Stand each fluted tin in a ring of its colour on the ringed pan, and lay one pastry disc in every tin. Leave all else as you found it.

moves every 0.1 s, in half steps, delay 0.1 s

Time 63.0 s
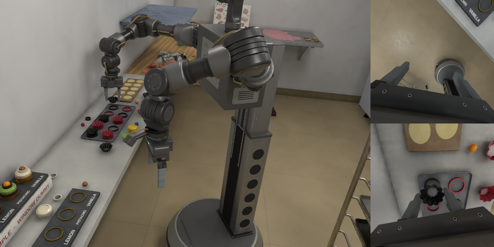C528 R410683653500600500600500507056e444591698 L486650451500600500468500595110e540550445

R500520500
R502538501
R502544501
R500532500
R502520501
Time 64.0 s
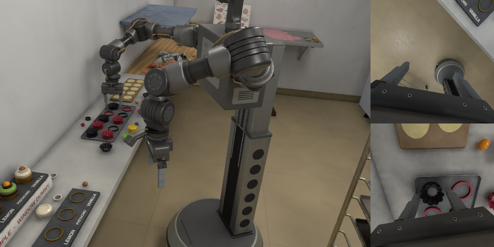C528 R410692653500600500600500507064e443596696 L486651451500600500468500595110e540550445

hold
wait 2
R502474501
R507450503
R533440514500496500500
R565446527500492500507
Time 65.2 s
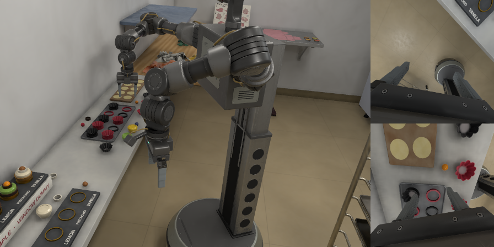C528 R431680662499600500598501518071e455590714 L486650451500600500468500595110e540550445

R592508540501482498500
R574510531500484500500
R552512521500488500500
R528508511
R509504504
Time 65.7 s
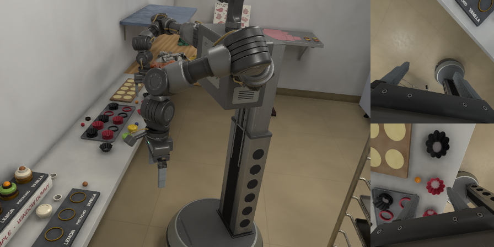C528 R452682671499600500595501532071e468592725 L486650451500600500468500595110e540550445

hold
hold
hold
R500522500
R500544500
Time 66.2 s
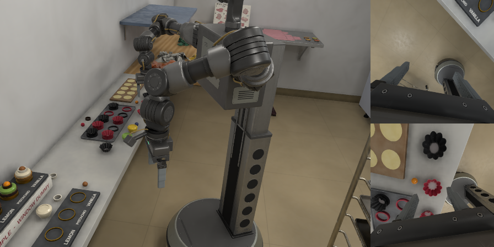C528 R453682672500600500595500532071e469593726 L486651451500600500468500595110e540550445

R500550500
R500540500
R500526500
R502516501500500500479
R502510501
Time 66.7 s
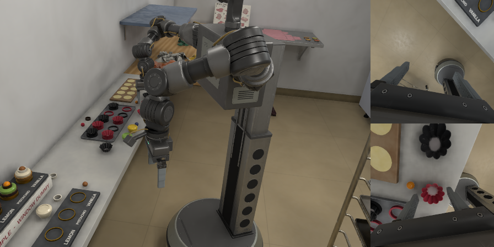C528 R453692672500600500595500532071e467597724 L486651451500600500468500595110e540550445

R500506500
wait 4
R500500500500500500490
hold
hold
R500474500
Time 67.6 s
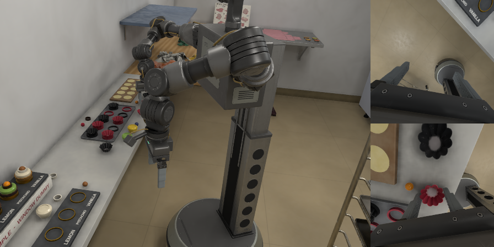C528 R453694672500600500595500532055e467597724 L486651451500600500468500595110e540550445

R497450496
R482430482500496500500e487468494
R463430467500494500500e465466476
R438450448501488498500e442464450
R425480435501486498500e426468431
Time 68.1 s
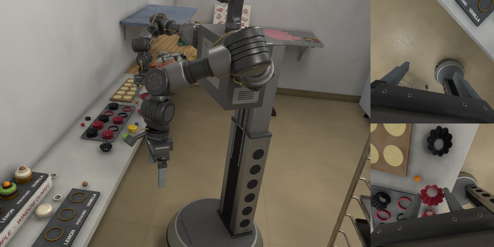C528 R449682669500600500594501534055e465592723 L486650451500600500468500595110e540550445

R419504432500484500500e427484421
R424514437499484502500e439496428
R442520450499486502500e454504443
R461520466499490502500
R480514482
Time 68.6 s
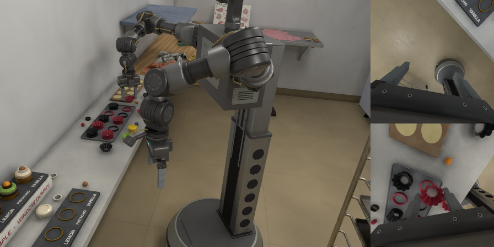C528 R431681653501600500589499546055e449588705 L486651451500600500468500595110e540550445

hold
hold
hold
hold
R502520501
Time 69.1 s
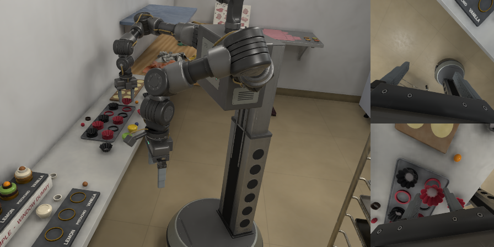C528 R429683651500600500588500548055e447589703 L486651451500600500468500595110e540550445

R501540503
R501544503
R499532502
R500520500
R502512501500500500510
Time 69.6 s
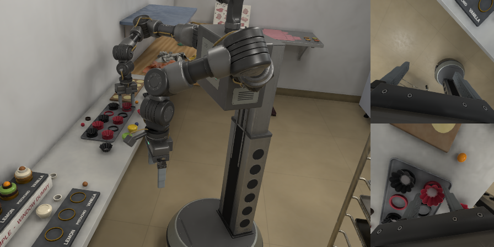C528 R429691651500600500588500548055e446593702 L486651451500600500468500595110e540550445

R500506500500500500508
R500504500
hold
hold
hold
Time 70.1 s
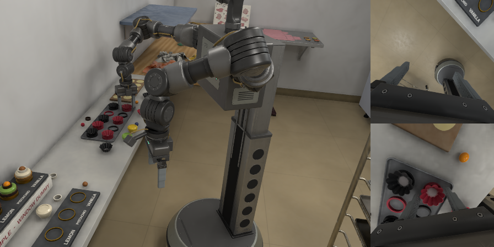C528 R429693651500600500588500548063e446594701 L486651451500600500468500595110e540550445

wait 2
R501472503
R506446512
R520436541
R537448571500500500507
R547468596
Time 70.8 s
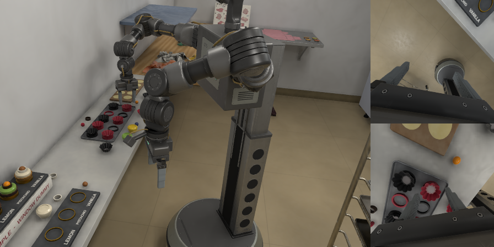C528 R430684654500600500588500548063e449590706 L486651451500600500468500595110e540550445

R551486607
R553498612
R553502607
R552504605
R548506599
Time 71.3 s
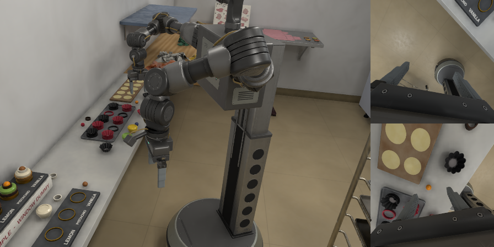C528 R443680680500600500588500548070e473591728 L486651451500600500468500595110e540550445

R539510581
R528512558
R512510530
R504504511
hold
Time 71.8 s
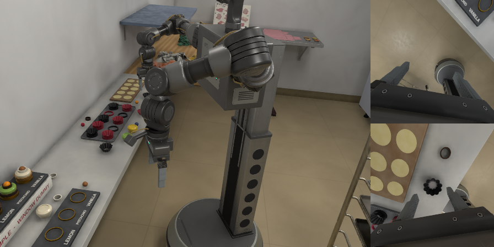C528 R452682698500600500588500548070e492594738 L486650451500600500468500595110e540550445

hold
hold
R500522500
R500544500
R500548500
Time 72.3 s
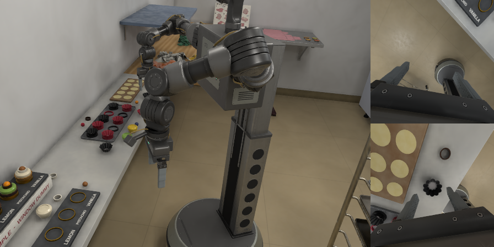C528 R452684698500600500588500548070e491594738 L486650451500600500468500595110e540550445

R500538500
R500528500
R500518500500500500479
R503510499
R500504500
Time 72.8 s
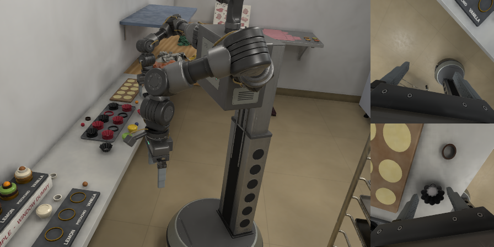C528 R452693698501600500588499548068e488595737 L486651451500600500468500595110e540550445

R500502500
hold
hold
R500502500500500500490
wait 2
R500476500
R498448495
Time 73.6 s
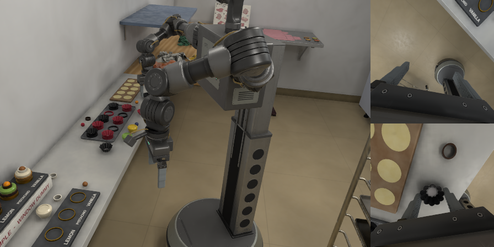C528 R452693698500600500588500548056e488595737 L486651451500600500468500595110e540550445

R488430470
R479432441
R468452414e417476460 Le500498500
R460476399
R456492392
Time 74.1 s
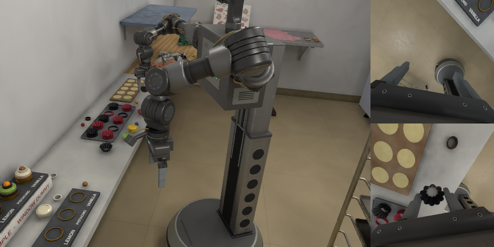C528 R448680688500600500588500548056e481592734 L486650451500600500468500595110e540550445

R459500391
R459500391
R459500391
R461500392
R459502392e424490399
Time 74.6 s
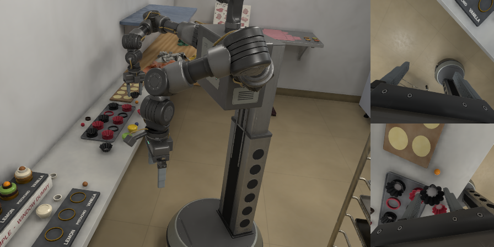C528 R437679661500600500588499548056e455588713 L486650451500600500468500595110e540550445

R459508396
R462514404
R472520424
R481520447
R491514473
